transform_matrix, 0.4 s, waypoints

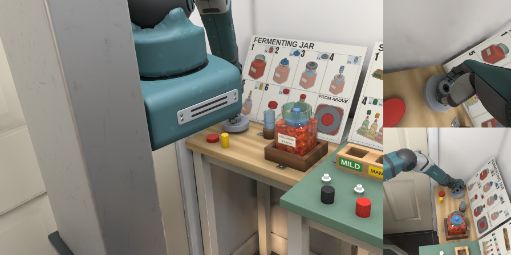R 578 435 47, 2 1 -100, 78 63 2, 35, tips 15 21 124, 21 71 125, 4 72 125. Base. Camera -281 -546 635, 52 74 -43, 79 -61 -10
matrix: -0.628 0.778 0.017 0.578 0.779 0.627 0.011 0.435 -0.002 0.020 -1.000 0.047; gripper: 0.035; thumb: 0.015 0.021 0.124; index: 0.021 0.071 0.125; middle: 0.004 0.072 0.125
base: 0.000 0.000 0.000

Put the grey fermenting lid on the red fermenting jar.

matrix: -0.582 0.813 0.014 0.577 0.813 0.582 0.011 0.391 0.001 0.018 -1.000 0.123; gripper: 0.020; thumb: 0.016 0.040 0.119; index: 0.020 0.059 0.122; middle: 0.004 0.066 0.123
